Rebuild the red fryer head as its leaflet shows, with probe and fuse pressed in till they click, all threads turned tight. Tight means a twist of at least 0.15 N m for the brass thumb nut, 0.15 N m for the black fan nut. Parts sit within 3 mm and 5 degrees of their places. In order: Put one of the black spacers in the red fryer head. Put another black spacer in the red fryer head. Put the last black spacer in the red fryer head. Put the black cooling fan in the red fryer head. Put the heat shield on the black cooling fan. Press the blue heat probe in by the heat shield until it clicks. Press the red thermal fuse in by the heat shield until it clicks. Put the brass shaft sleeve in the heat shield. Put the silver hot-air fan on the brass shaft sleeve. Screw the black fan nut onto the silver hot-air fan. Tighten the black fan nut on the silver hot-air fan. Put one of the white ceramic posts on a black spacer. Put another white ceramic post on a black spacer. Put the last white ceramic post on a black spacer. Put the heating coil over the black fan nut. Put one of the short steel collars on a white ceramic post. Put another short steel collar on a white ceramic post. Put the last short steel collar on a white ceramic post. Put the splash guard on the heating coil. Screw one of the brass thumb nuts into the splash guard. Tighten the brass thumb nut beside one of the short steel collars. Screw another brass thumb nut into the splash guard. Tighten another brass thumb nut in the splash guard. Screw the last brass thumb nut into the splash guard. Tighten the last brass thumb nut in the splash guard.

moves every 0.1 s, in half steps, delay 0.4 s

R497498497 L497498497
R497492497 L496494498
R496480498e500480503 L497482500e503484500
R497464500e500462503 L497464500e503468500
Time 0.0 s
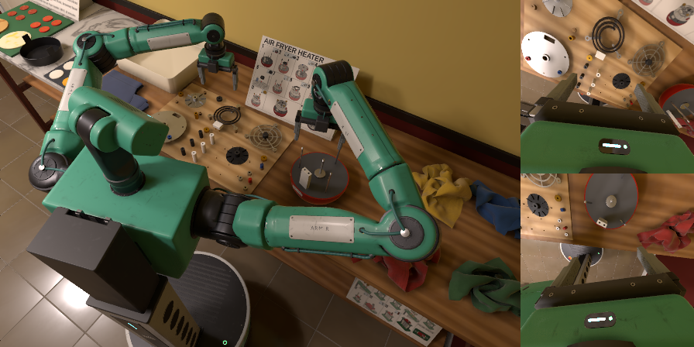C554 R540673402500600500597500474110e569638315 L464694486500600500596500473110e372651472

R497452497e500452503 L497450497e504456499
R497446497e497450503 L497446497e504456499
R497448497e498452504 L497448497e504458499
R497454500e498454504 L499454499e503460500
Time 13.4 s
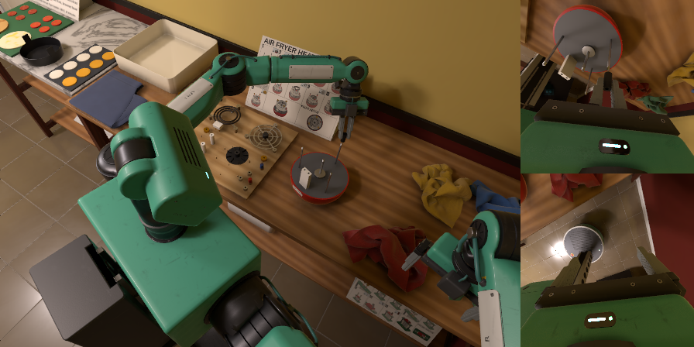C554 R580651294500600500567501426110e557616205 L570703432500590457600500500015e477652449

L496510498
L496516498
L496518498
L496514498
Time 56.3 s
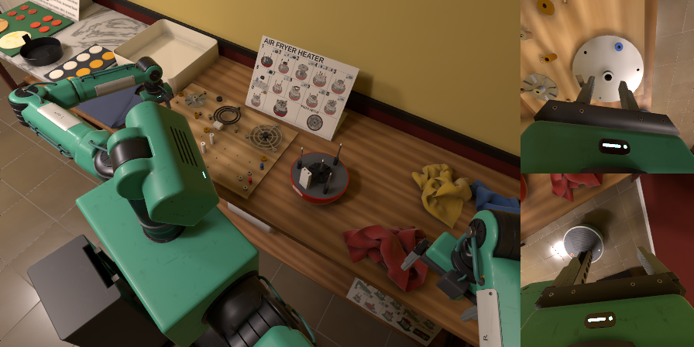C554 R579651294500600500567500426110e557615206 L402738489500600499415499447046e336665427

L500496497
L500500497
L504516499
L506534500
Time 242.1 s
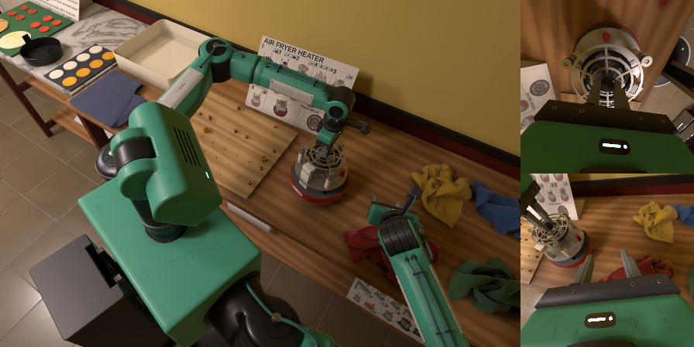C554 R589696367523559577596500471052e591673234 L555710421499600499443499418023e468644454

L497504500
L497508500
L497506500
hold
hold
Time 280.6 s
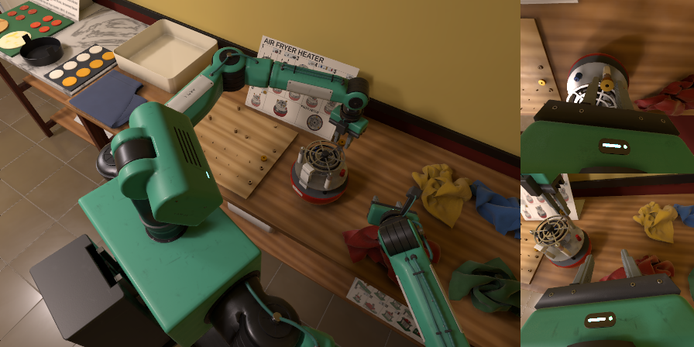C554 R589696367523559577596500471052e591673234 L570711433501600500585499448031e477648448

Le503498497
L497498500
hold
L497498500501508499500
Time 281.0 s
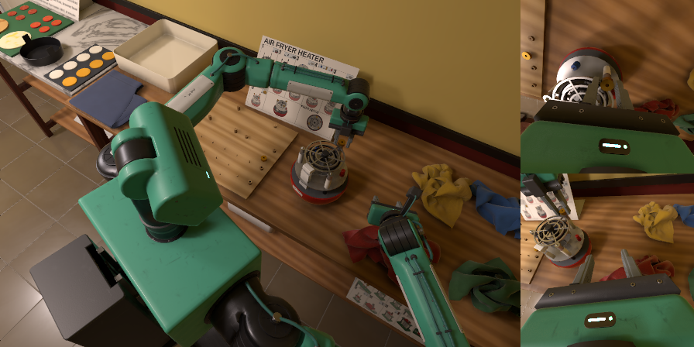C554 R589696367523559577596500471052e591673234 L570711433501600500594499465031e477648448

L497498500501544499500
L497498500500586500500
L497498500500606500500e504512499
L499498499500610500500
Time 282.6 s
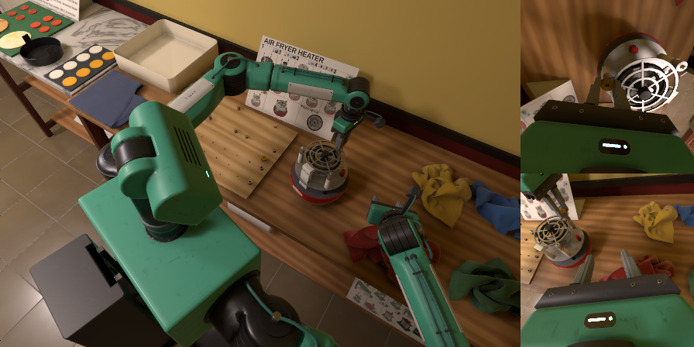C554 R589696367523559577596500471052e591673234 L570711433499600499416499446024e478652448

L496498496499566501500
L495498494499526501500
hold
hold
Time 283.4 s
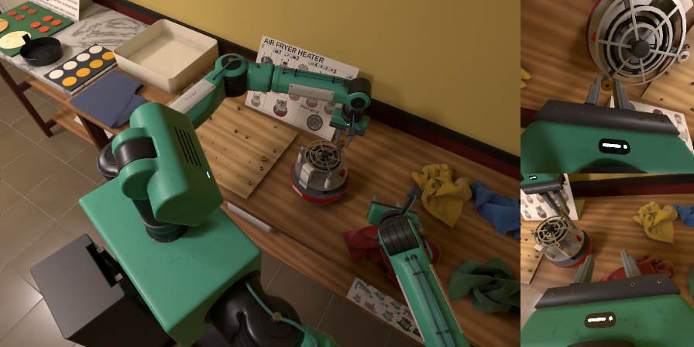C554 R589696367523559577596500471052e591674234 L570711433499600500408499540024e478653448

hold
hold
hold
hold
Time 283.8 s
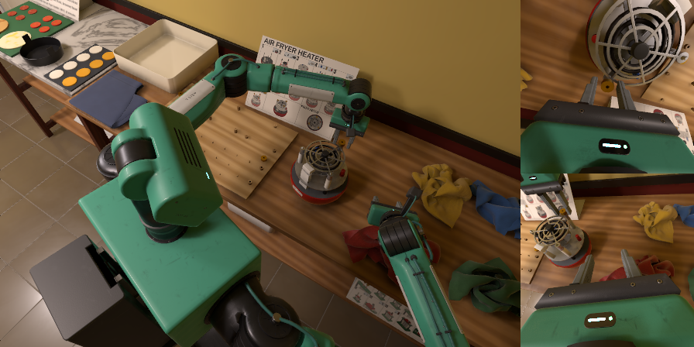C554 R589696367523559577596500471052e591674234 L570711432499600500409499541037e478653448

hold
L494498500
L493498501
hold
L496498501
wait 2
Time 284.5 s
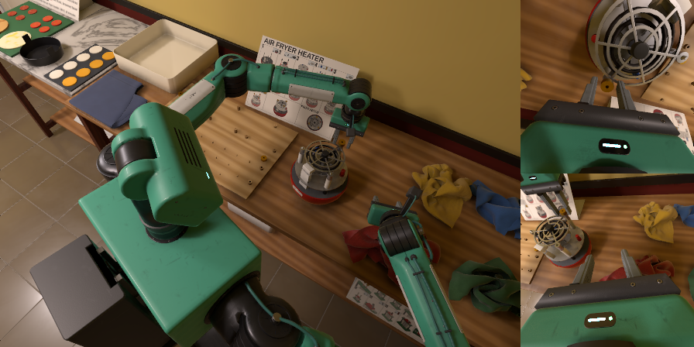C554 R589696367523559577596500471052e591674234 L570711432498600500409499540037e478653448

L493476504500498500500
L485458508500496500500
L466458519500492500500
L446478532500486500500e456486529
L426490550500482500500e434492540
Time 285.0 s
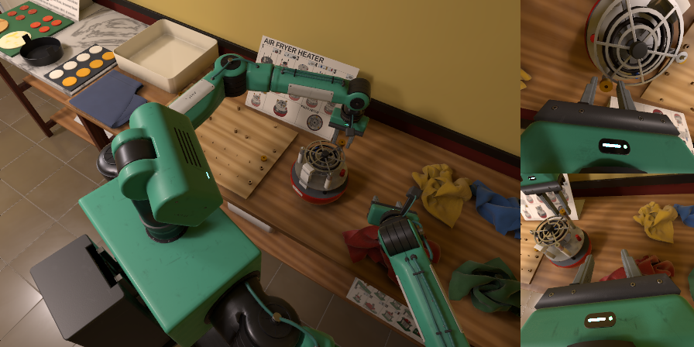C554 R589696367523559577596500471052e591674234 L569711433498600500409498540037e478652448

L413496559500478500500e419498545
L406502563499476499500e414506545
L406506563500476500504e411506539
L407510561499478501500e416508532
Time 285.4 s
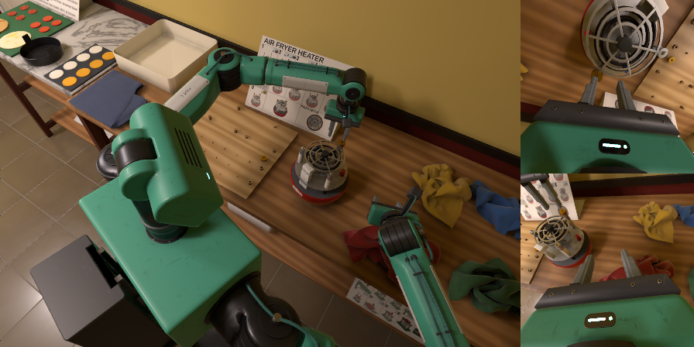C554 R589696367523559577596500471052e591673234 L562704438498600500406498533037e468649455

L409510560499478501500e412508527
L407512561500476500500e411508523
L406512563500476500500
L407514561500476500500
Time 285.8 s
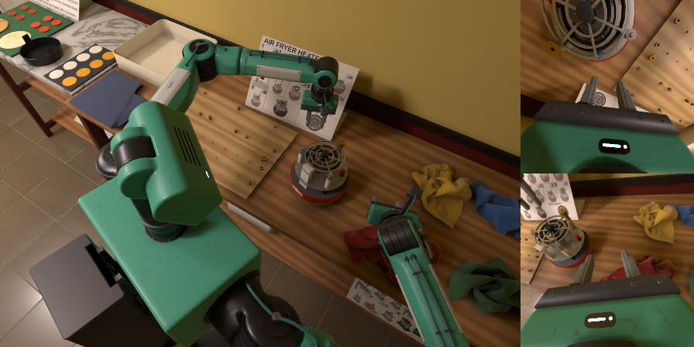C554 R589696367523559577596500471052e591673234 L543705451499600500401499517041e448650463

L409516560500476500500
L409516560500478500500e419510505
L407516561500478500500e421508501
L409516560500476500500e422508497
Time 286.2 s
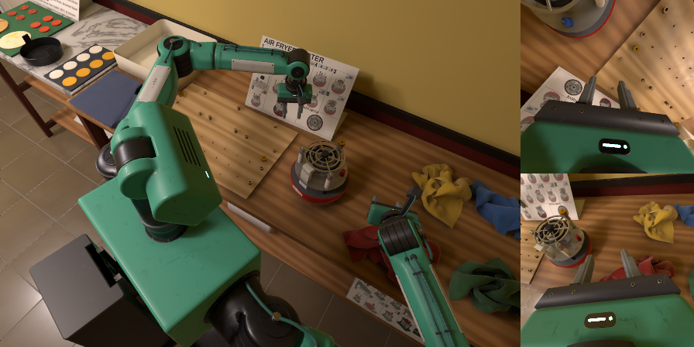C554 R589696367523559577596500471052e591673234 L524708464499600499400499500041e428652468

L409518560500476500500e431512495
L410516559501476501500e434510492
L407518558501478501500e434508489
L409518560500478500500
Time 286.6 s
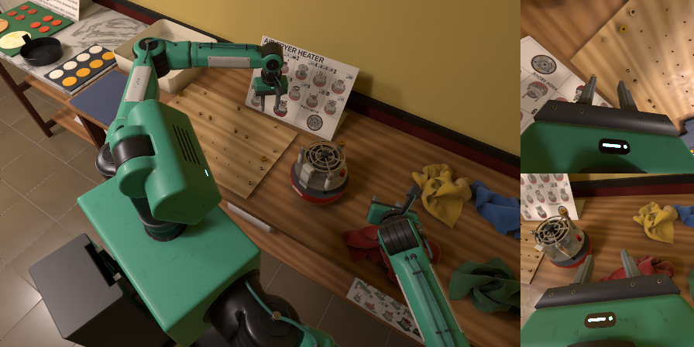C554 R589696367523559577596500471052e591673234 L505712477500600499402499483041e410654468

L409518560500476500500
L410520559500476500500
L410522559500476500500
L410522559500476500500
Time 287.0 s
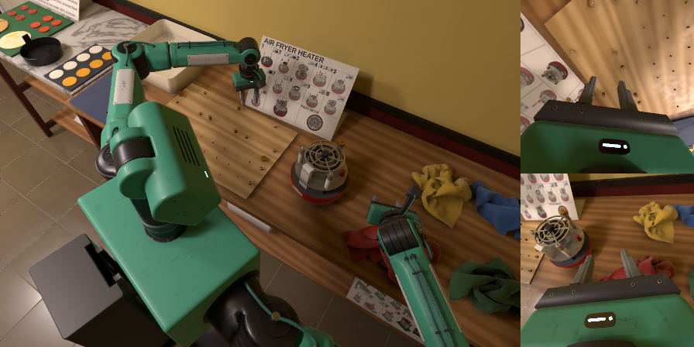C554 R589696367523559577596500471052e591674234 L486716490500600499406499466041e394656466

L410522559501478501500
L410522559501478501500e467502484
L410522559500476500500e471502488
L412524557501476499500e475504490
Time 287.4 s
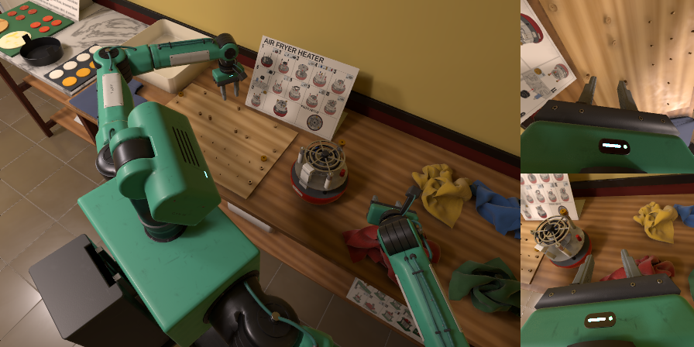C554 R589696367523559577596500471052e591674234 L467721504500600498413499450041e382659462

L412526557501476501500
L412526557501478501500
L412528557500478500500
L413530556501476499500
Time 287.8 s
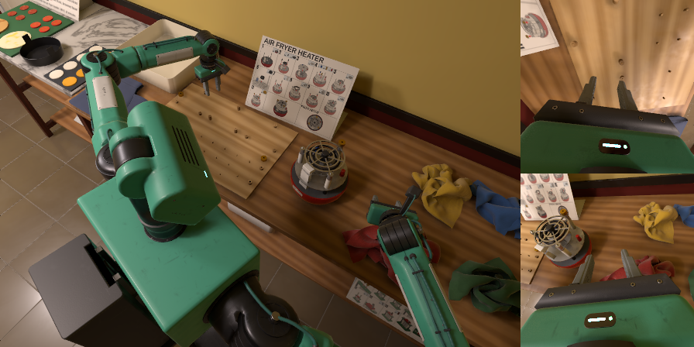C554 R589696367523559577596500471052e591673234 L448726517500600498423499436041e375660459

L415532555503476500500
L418534552501478501500
L429538547501480501500
L451538533501484501500
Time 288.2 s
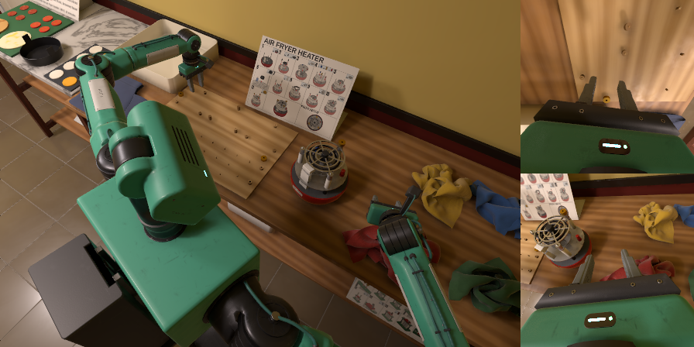C554 R589696367523559577596500471052e591673234 L430733529500600498435499424041e372662458

L471536518503490500500e518504508
L488520505e512500508
hold
hold
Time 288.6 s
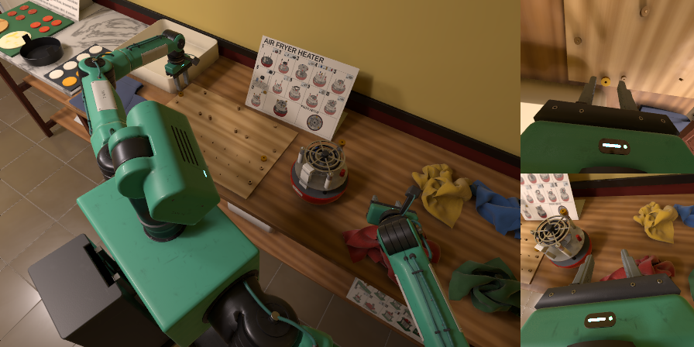C554 R588696367523559577596500471052e591673234 L414741540500600499448499415041e375665459

hold
hold
hold
L502498496
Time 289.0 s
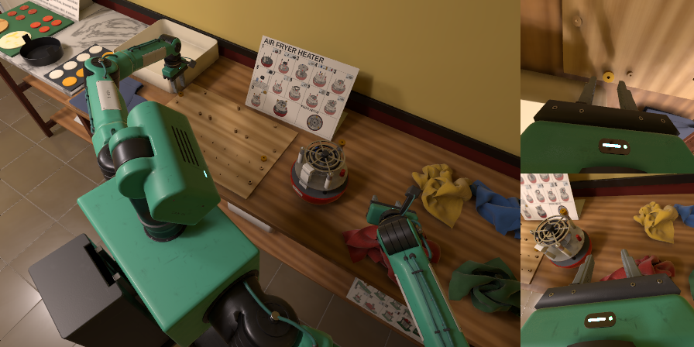C554 R589696367523559577596500471052e591674234 L411745542501600499450500413041e376664460

L503498495
hold
hold
L500496497
hold
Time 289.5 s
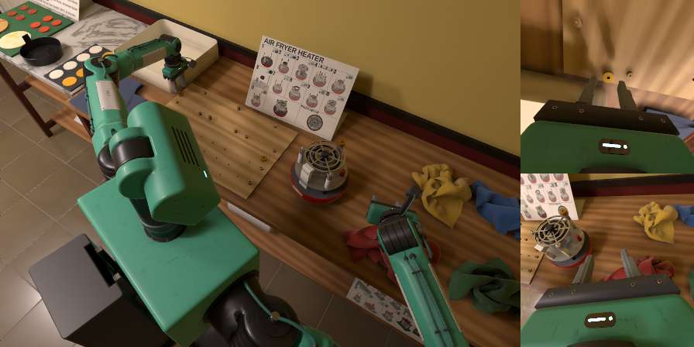C554 R589696367523559577596500471052e591674234 L412745542501600499450500413041e376664459

L500500497500504500500
L497510497500516500500
L497518497500524500500
L497522497500526500500
L499524496500522500500
L499524496500512500500
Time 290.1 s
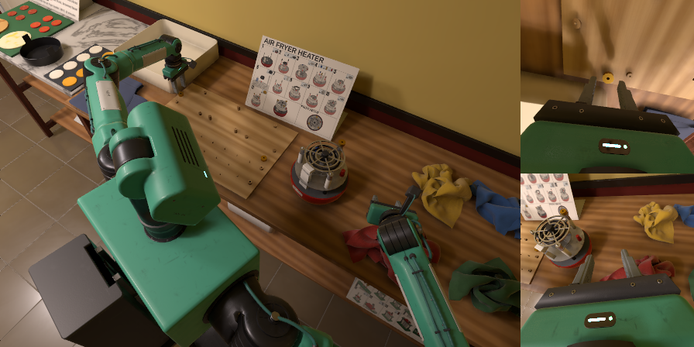C554 R589696367523559577596500471052e591674234 L412746542500600499446500416041e376665460

L499520496
hold
L500500497
L500496497500500500460
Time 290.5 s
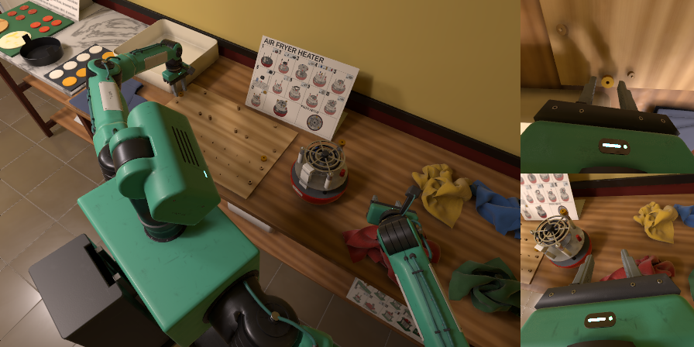C554 R589696367523559577596500471052e591674234 L412752542500600499434500425041e378667460

hold
hold
hold
hold
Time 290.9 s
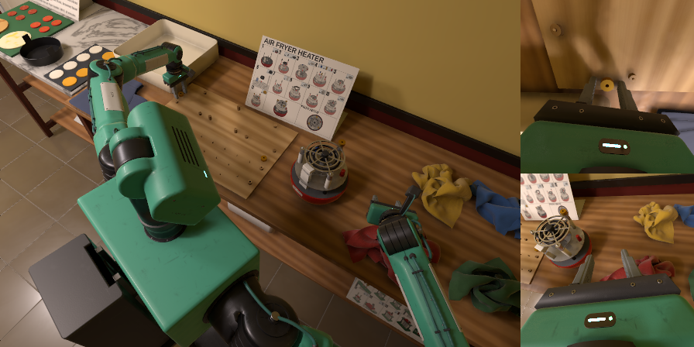C554 R589696367523559577596500471052e591674234 L411753541500600499434499425030e378667460

hold
L503472497
L507448493500496500500
L521438479500488500500
L538444461500480500500
L558448445500474500500
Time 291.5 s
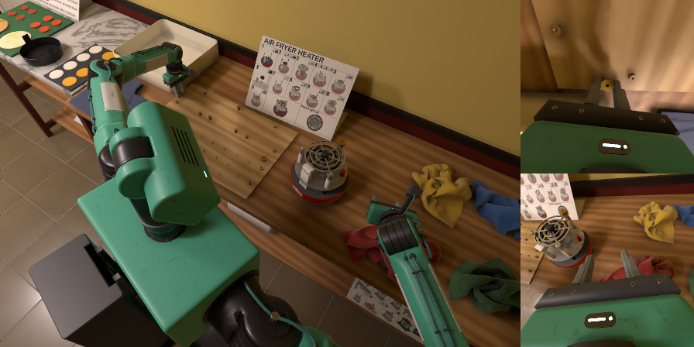C554 R589696367523559577596500471052e591674234 L412752541500600499434499425023e377667460

L572450433500470500500
L579454427500468500500
L581456425500466500500e493488498
L581460425499466499500e501488504
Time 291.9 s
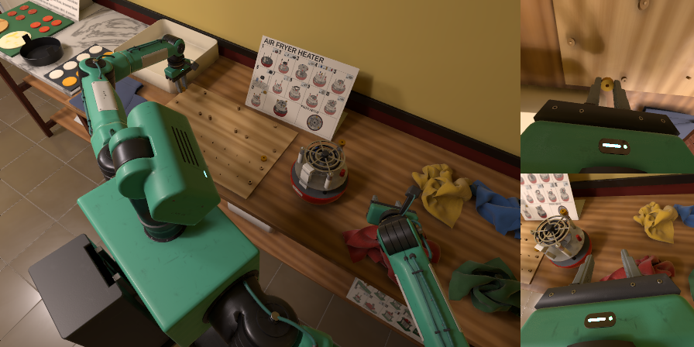C554 R588696367523559577596500471052e591674234 L419740535500600499445499417023e372663457

L581460425499466499500e510490505
L581462425499468499500e515494508
L584464426499468499500e523494511
L582466424500466500500e529492514
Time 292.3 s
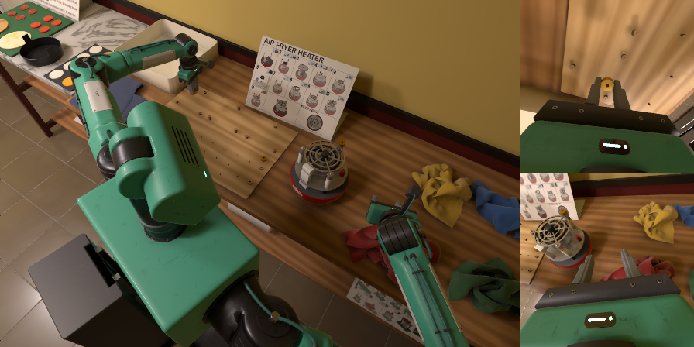C554 R589696367523559577596500471052e591673234 L436731520500600500466500406023e369661456

L585466424500466500500
L582466424499466499500
L582468424499468499500
L582470424499468499500
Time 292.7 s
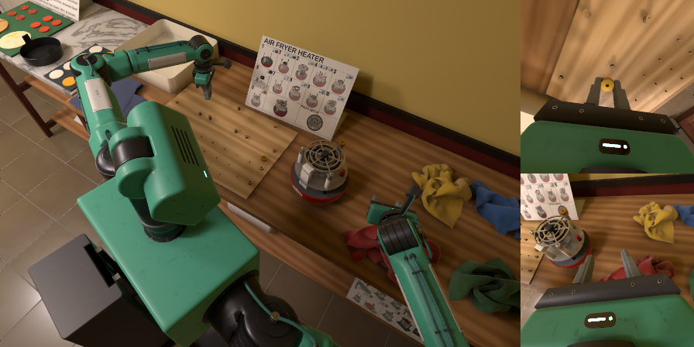C554 R589696367523559577596500471052e591673234 L453724504501600500490500401023e372659458

L582470424499466499500e557486522
L582470424500466500500e562482522
L584470426500466500500e574486523
L584472423499466499500e577486520
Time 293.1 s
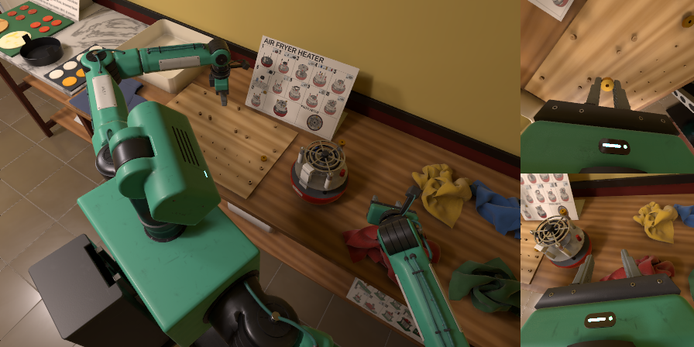C554 R589696367523559577596500471052e591673234 L471718488501600500513500401023e381658462

L584474423499468499500e580484517
L582474424499468499500e586486515
L582474424500466500500e589486512
L584476423500466500500e593486508
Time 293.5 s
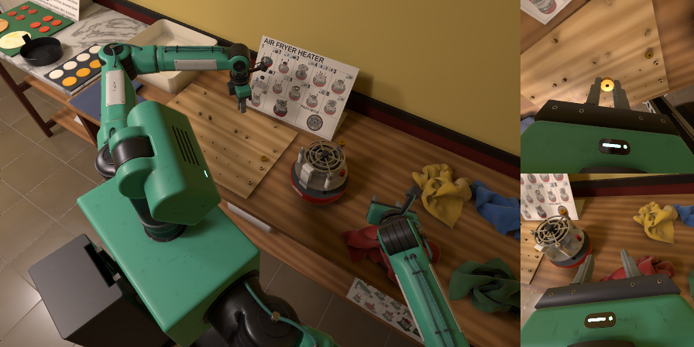C554 R589696367523559577596500471052e591673234 L488712472501600500538500407023e395655466

L584478423499468499500e600482502
L584480423499468499500e599484497
L582482424500466500500e598486493
L582486424500466500500e603484486
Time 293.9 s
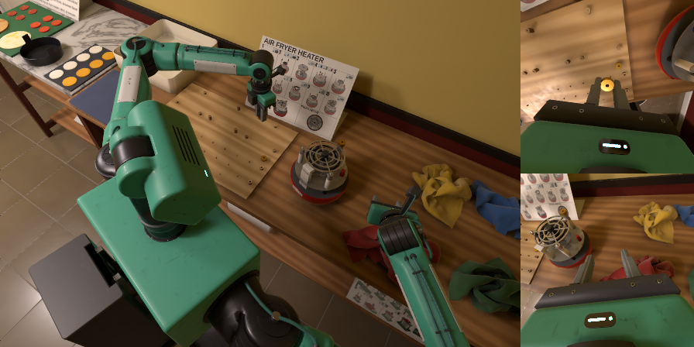C554 R589696367523559577596500471052e591673234 L506707456501600500559500419023e413651468

L581490425500468497500
L572498433500472497500
L555506448499476499500
L533520468499484499500
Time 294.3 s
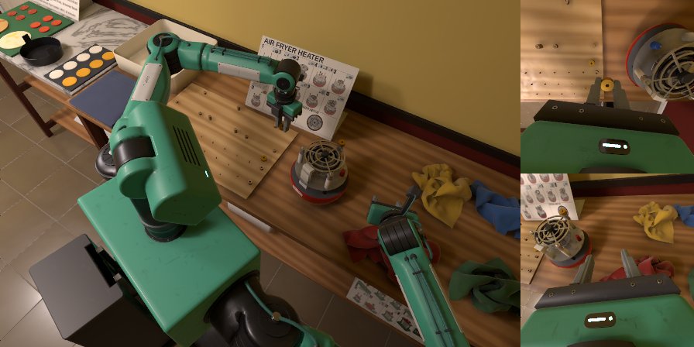C554 R589696367523559577596500471052e591673234 L524704440500600500576500435023e434647467

L514528485
L502520496501498499500
L497506500
hold
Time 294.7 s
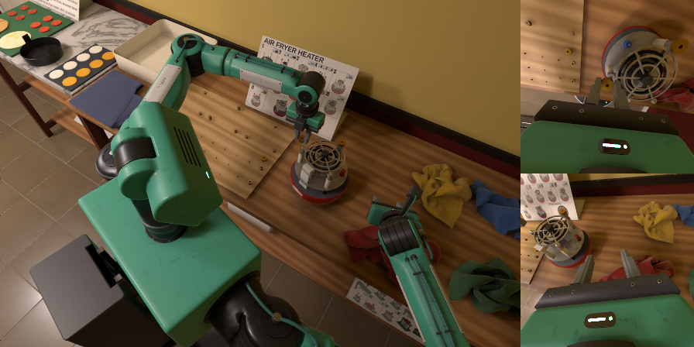C554 R589696367523559577596500471052e591673234 L537705429501600500586499450023e449648463

hold
hold
hold
L494500502
